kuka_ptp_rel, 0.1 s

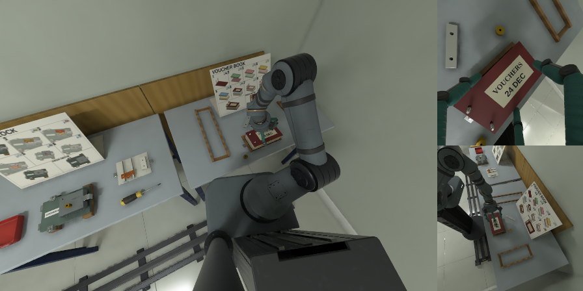R joints 71 -89 45 122 -72 35 -128, 448 -179 66, 12 -43 -90, 27 -85 44, 127. Torso joints 772. Base. Camera 4 161 807, 47 -6 -88, -13 -99 0

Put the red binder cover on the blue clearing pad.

PTP_REL {A1 0.02, A2 -0.06, A3 0.03, A4 -0.01, A5 -0.06, A6 0.02, A7 0.07}
GRIP(128.0)
